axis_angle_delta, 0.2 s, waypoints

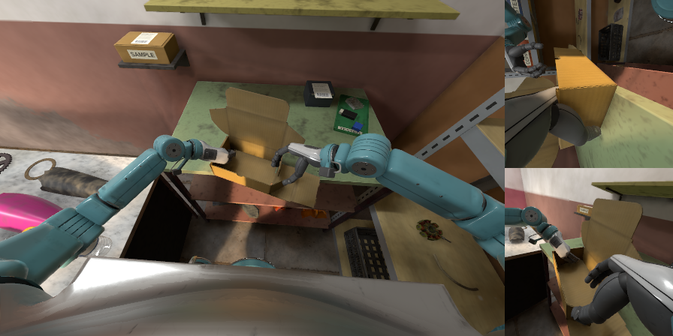R 406 -62 914, -21 47 -86, 89 45 3, 50, tips 15 14 124, 21 79 125, 4 79 125. L 533 136 824, 71 -11 -70, 19 98 5, 5, tips 17 -35 124, 21 -55 124, 4 -57 125. Base. Head 4 57. Camera 140 4 1340, 54 4 -84, 7 -100 0

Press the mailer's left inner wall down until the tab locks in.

right position: 1.3 1.3 0.4; rotation: -0.46 -0.25 0.85 9.5; gripper: 4.8; thumb: 0.0 0.0 0.0; index: 0.0 -0.1 0.0; middle: 0.0 0.0 0.0
left position: -0.6 0.2 -0.7; rotation: -0.09 -0.47 0.88 3.9; gripper: 0.0; thumb: -0.1 -1.1 -0.4; index: 0.0 0.2 -0.1; middle: 0.0 0.3 -0.1
base: 0.0 0.0 0.0
